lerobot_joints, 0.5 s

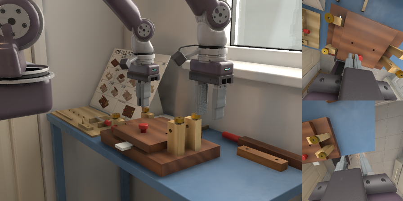R joints 21 26 29 87 0 37 -21, 448 -334 191, 0 1 -100, 0 -100 -1, 42. L joints -29 39 29 71 -2 41 38, 467 -33 152, 0 2 -100, 14 -99 -2, 7. Torso joints 762. Base. Camera -123 -876 409, 58 78 -24, 80 -59 -1
{"right_j1.pos": 20.6, "right_j2.pos": 26.1, "right_j3.pos": 29.5, "right_j4.pos": 87.0, "right_j5.pos": 0.4, "right_j6.pos": 37.5, "right_j7.pos": -20.7, "right_grip.pos": 45, "left_j1.pos": -29.1, "left_j2.pos": 38.7, "left_j3.pos": 29.0, "left_j4.pos": 71.2, "left_j5.pos": -1.8, "left_j6.pos": 41.3, "left_j7.pos": 38.3, "left_grip.pos": 7, "t1.pos": 762.0, "forward.pos": 0.0, "left.pos": 0.0, "turn_left.pos": 0.0}

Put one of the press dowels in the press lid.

{"right_j1.pos": 20.5, "right_j2.pos": 26.0, "right_j3.pos": 29.5, "right_j4.pos": 87.1, "right_j5.pos": 0.5, "right_j6.pos": 37.5, "right_j7.pos": -20.7, "right_grip.pos": 45, "left_j1.pos": -36.1, "left_j2.pos": 57.7, "left_j3.pos": 19.6, "left_j4.pos": 52.1, "left_j5.pos": -1.1, "left_j6.pos": 50.3, "left_j7.pos": 36.7, "left_grip.pos": 0, "t1.pos": 762.1, "forward.pos": 0.2, "left.pos": -0.1, "turn_left.pos": 0.0}
